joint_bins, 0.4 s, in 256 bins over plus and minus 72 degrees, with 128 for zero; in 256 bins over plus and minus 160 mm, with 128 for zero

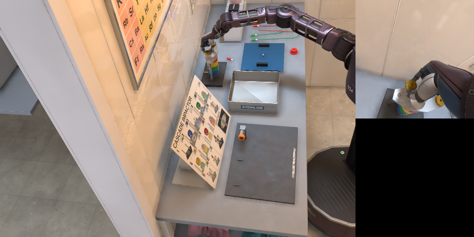R joints 113 70 -119 54 87 -52 41, 534 -596 944, 16 13 -98, 64 -77 0, 13, tips 13 22 104, 13 56 105, 5 38 53, -9 36 47, -19 36 42. Torso joints 572. Base. Camera 987 878 2142, -10 -68 -73, -94 31 -15

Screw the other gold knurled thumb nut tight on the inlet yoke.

129 131 127 136 123 128 136 0 128 128 128 128 128 128 128 128 128 128 128 128 128 128 128 128 128 128 128
